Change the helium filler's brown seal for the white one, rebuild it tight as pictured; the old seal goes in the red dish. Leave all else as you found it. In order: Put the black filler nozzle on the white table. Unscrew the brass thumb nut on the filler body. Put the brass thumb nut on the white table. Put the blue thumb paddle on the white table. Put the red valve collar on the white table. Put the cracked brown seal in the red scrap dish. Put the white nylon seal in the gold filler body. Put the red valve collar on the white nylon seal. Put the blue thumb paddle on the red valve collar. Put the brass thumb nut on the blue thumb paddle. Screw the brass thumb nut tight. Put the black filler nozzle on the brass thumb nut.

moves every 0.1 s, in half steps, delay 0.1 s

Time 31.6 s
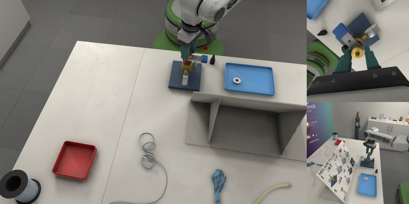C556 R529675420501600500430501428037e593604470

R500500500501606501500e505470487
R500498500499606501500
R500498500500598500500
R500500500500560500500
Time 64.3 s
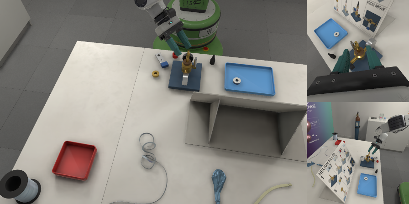C556 R526673423554561443427500431045e560587448

R524528476
R519534480
R512532489
R503524497
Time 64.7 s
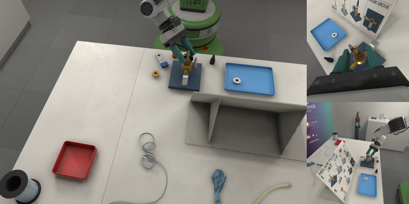C556 R530680418555561443428501431045e561589449

R500514500
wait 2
R499498501500500500460
R500498500500500500460
R500498500500500500460
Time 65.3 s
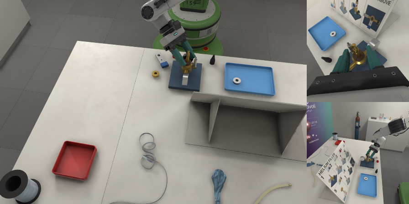C556 R530682418555561443427500431045e561591450

hold
hold
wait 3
R500500500500500500460
R500500500500500500467
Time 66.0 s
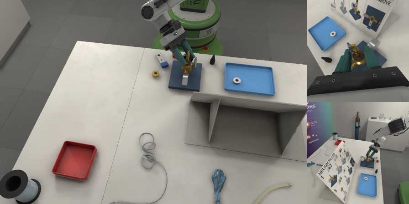C556 R530682418555561443427500431033e561591450

hold
hold
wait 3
R501476501
R500452500e510460491
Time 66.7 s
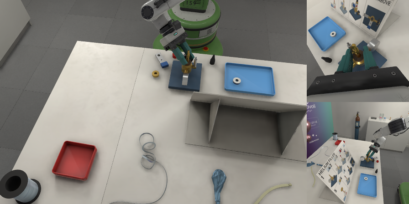C556 R530682418555561443427501431031e561591450

R500436500
R499430501
R499424499500504500500
R496422496500510500500
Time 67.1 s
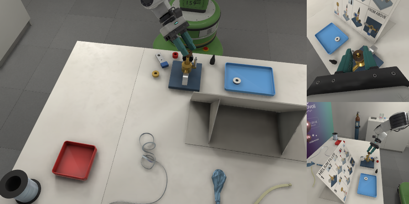C556 R530668418554562443427500432031e564582448

R486416488500520500500
R471414478500530500500
R449430462500534500500
R430454447500536500500
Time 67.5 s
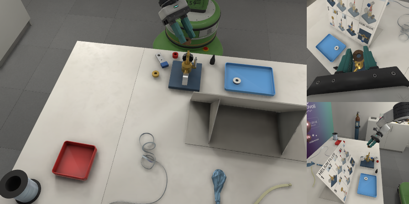C556 R526650414543562434416500445031e568568447

R416482438500536500500e464474490
R415504437500536500500e458490490
R414520438499536501500e461506490
R414526438499538501500e464514493
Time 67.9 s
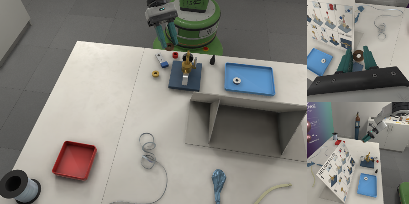C556 R508648401525562425405501469031e561561445

R415530440500538500500e465518494
R416534441500538500500e463522496
R416532441500538503500
R415532442500536503500
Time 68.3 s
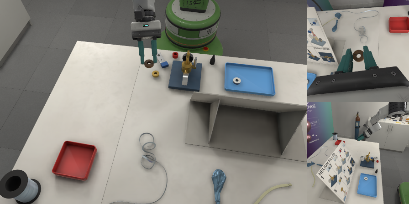C556 R490654388504562421400501496031e553565444

R415522440500536500500
R419516444500536500500
R434504455500528500500
R453498470499520501500
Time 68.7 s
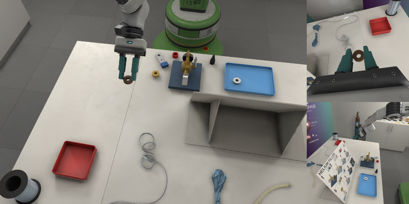C556 R472658375484562423402501521031e544569444

R475498485500512503500
hold
R501500501500500500500
R501500501
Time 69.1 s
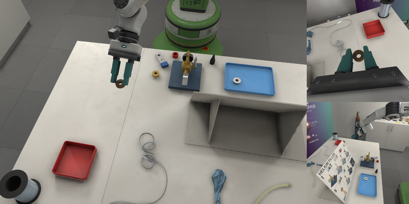C556 R467658372478561424404500528031e540570444

hold
hold
B502499500
B507497500
B511494500
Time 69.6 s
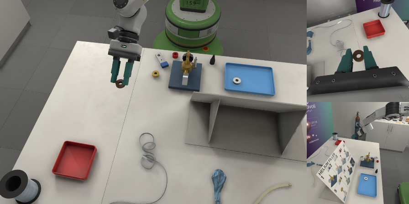C556 R467658372478561424404500528031e540570443

B515492500
B520490501
B524488501
B527486500
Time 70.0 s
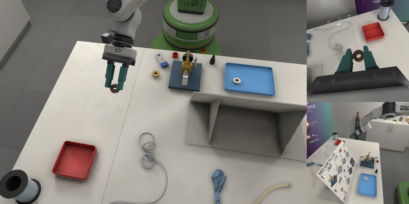C556 R463658366478561424404500528031e535570437

B530485500
B532484501
B534483501
B535482500
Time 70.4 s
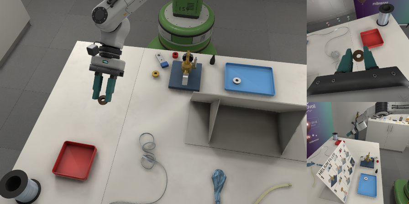C556 R454658355478561424404500528031e526570426

B536482500
B536482501
B535482501
B533483500
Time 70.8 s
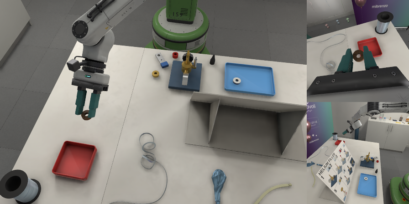C556 R443658341478561424404500528031e515570413

R500498500 B531484500
B529485500
B525487500
B522489501
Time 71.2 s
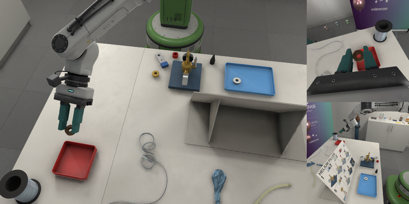C556 R433658329478561424404500528031e505570401

B518491501
B514493500
B509495500
B504498500
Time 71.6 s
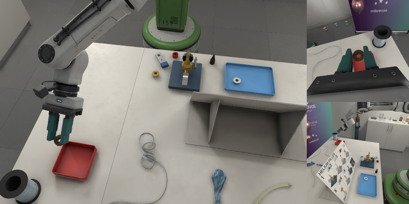C556 R427658322478561424404500527031e499570393

hold
hold
hold
hold
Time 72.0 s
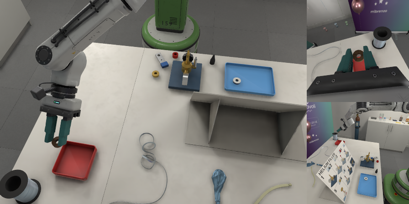C556 R426658321478561424404500527031e499570392

hold
R499526501
R497554500
R496580501
R496594501
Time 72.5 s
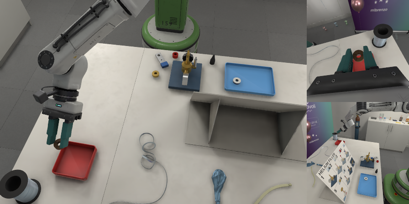C556 R426664321478562424404500527031e497575393

R496602501
R496598501500502500500
R497580503
R499556501
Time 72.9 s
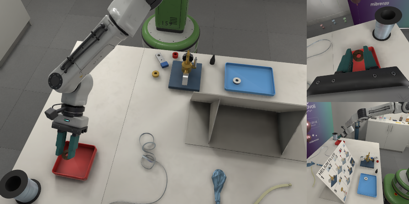C556 R425685321478562424404500528031e490591397

R500528500
R501508501
hold
hold
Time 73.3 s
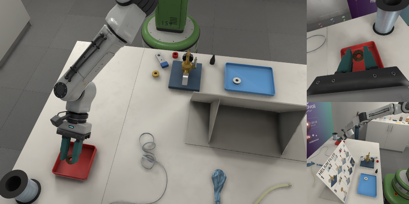C556 R425693321478561424404500528031e486597400

hold
hold
R499498499
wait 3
R500516500
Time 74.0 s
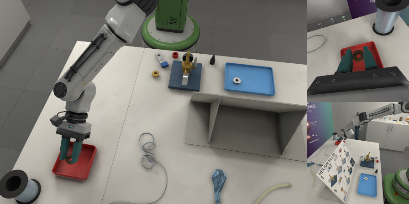C556 R425692321478562424404500528031e486597400

R500536500
R500544503
R499540501
R500532500
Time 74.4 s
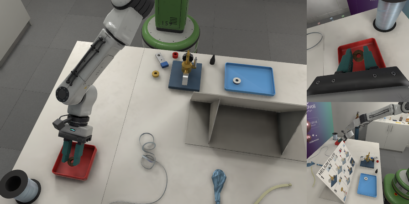C556 R425699321478562424404500528031e482602403

R501522501500500500515
hold
hold
hold
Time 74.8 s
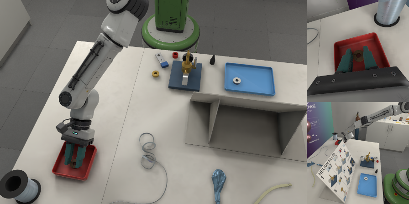C556 R425704321478562424404500528031e479606406

R500500500
hold
hold
hold
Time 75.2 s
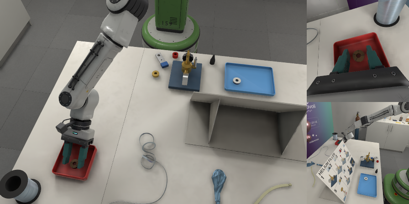C556 R425704321478562424404500528046e479606406

R500474500
R500446500e536452468
R506426500500494500500e542436462
R512418508501488499500
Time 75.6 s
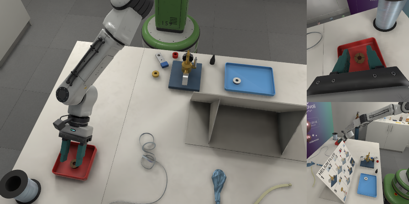C556 R425696321478561424404500528046e483602403

R530416521503482500500
R549420536503478500500
R566434549504476499500
R575446556504476499500
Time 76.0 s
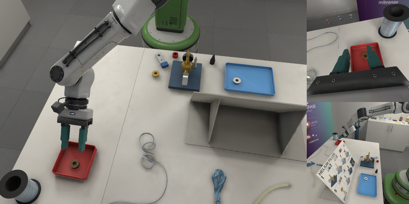C556 R433679327489563423401500515046e495588396

R582458561503476500500
R585466564503474500500e561468499
R584472566504474499500e555472501
R585474566504474499500e555476504
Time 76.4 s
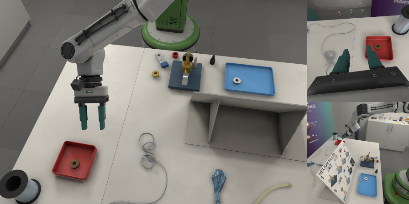C556 R450670340502565424400500497046e510579394

R587478567503474500500
R586476565503474500500
R584476566503476500500
R585474566503476500500
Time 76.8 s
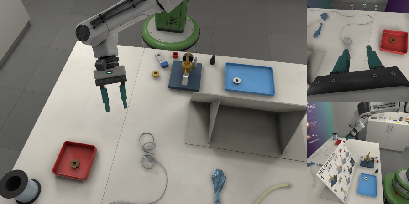C556 R468665355516567427402500479046e523575396

R585472566503474500500
R579470563503474500500
R563472548503480500500
R544476533503486500500
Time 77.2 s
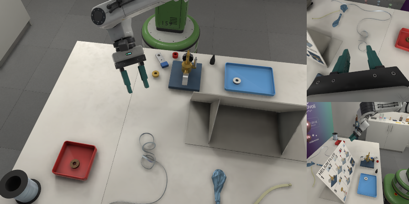C556 R485659368527568432407500462046e536571400

R522486518501492499500
R508496506
hold
hold
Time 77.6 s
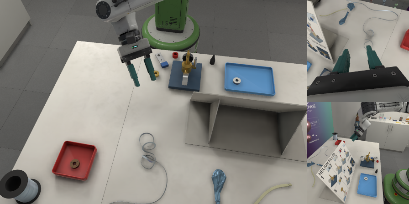C556 R490657372531569434409500458046e540569402

hold
B496502500
B487506500
B478511500
B471515500
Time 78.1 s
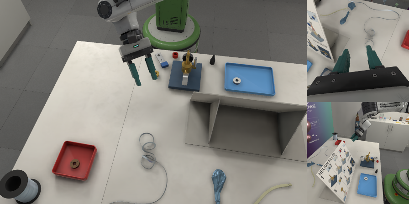C556 R491657374531569434409500458046e542569404

B464518501
B458521501
B454524500
B451525500
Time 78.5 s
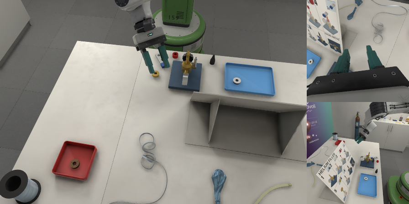C556 R503657388531569434409500458046e553569418

B450525501
B452525501
B455523501
B459521501
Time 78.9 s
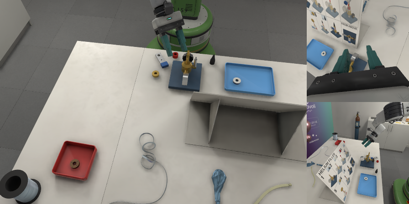C556 R519657406531569434409500458046e569569436

B464518500
B472514500
B480510501
R499500499 B489506500
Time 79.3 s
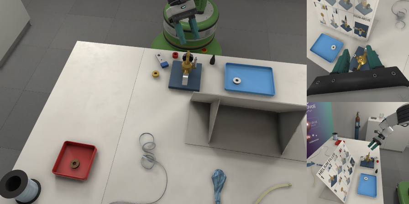C556 R530657420531569434409500458046e580569450

hold
hold
hold
hold
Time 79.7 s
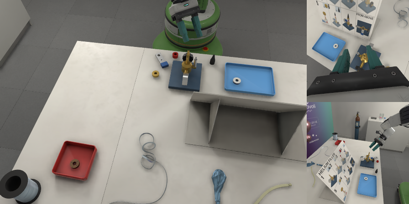C556 R532657422531569434409500458046e582569452

hold
R521516497500494500500
R547534493500488500500
R570550491500484500500
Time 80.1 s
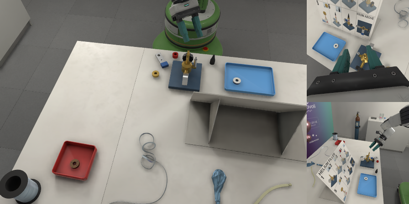C556 R534658422532569435410500456046e583570453

R584558492500482500500
R592562492500480500500
R592562492500480500500
R590564489500480500500
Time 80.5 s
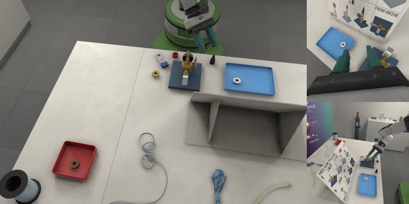C556 R551670420541569440417500445046e591576458

R586566488500480500500
R581570486500478500500
R572570484499480501500
R552562483501484501500
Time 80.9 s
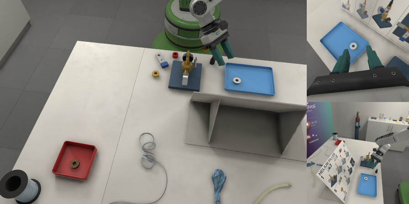C556 R570685417550568447427501432046e597585464

R532546485501490501500
R515524492500494500500
R504506499
hold
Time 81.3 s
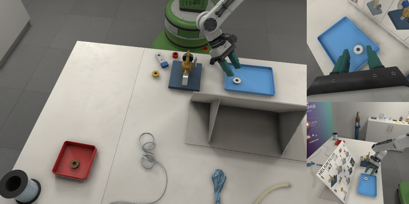C556 R578695414554569451433500426046e596592466

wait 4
R501500501
hold
hold
hold
R510506491e508506509
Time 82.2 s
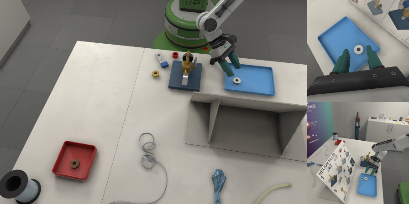C556 R578695414554569451433500426046e596592466

R522516480e512522519
R527528479e506528519
R521534481
R513530488
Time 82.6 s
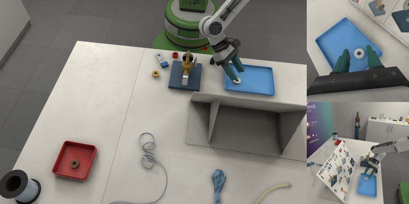C556 R582699411554569452433501426046e597596469

R504524496
R500512500
R499504501
hold
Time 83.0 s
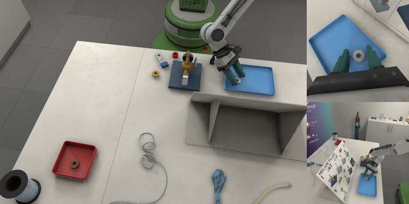C556 R584704409554569452433501426046e596599469

R500500500500500500460
R500500500500500500460
R500498500500500500460
hold
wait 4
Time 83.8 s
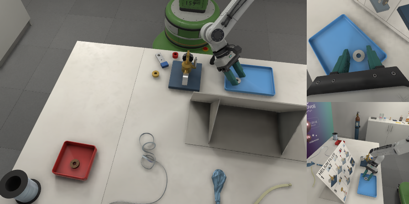C556 R584704409554569452433500426046e596599469

R500500500500500500463
hold
hold
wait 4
R499476501
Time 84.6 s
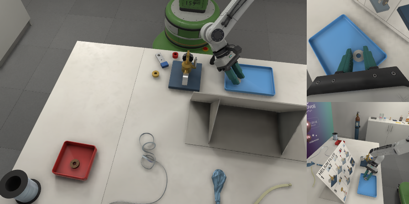C556 R584704409554569451433500426030e596599469

R493450501
R479428503
R461420508
R447418510500498500500
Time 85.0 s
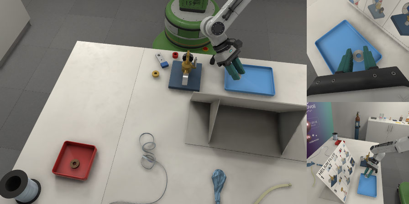C556 R582695410554569451433500426030e598593469

R434424511
R427432512
R423438513500498500500
R419442514e458482465
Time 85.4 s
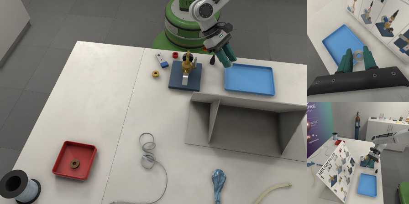C556 R568679412554569452433500425030e597586464

R414448515
R413452514499498499500
R413456514
R411464515
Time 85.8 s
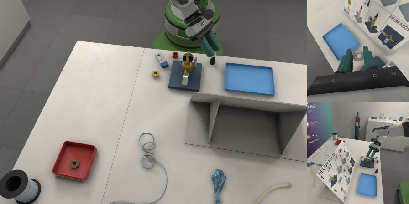C556 R550667415555569452434500425030e588583457

R416474514
R436494512500498500500
R460510506
R483510502
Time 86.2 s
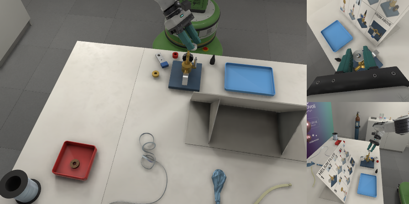C556 R533662418555569453435500424030e575585452

R496504501
hold
hold
R500510500
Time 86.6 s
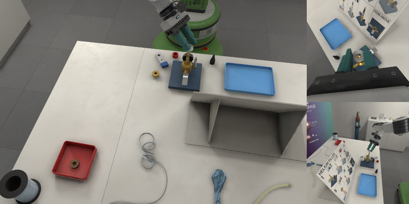C556 R531663418555568453435500424030e573586451

R500522500
R499534501
R500538500
R500540500
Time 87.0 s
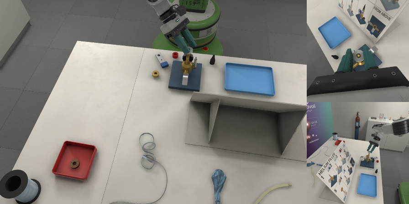C556 R531668418555568453435500424030e572589452

R500540500
R499542501
R500542500
R500536500
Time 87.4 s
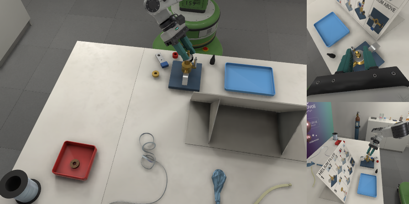C556 R531677418556568453435500424030e570595453

R500526500500500500515
R500514500
hold
hold
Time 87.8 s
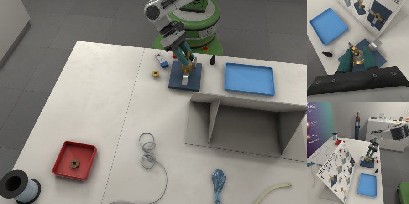C556 R531683418556568453435500424030e568598454

hold
hold
hold
hold
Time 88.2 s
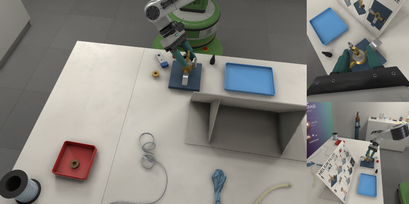C556 R531683418556568453435500424045e568598454

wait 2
R485482513500500500496e493488493
R472464528500502500500
R462462545500512500500
R463474560500524500500
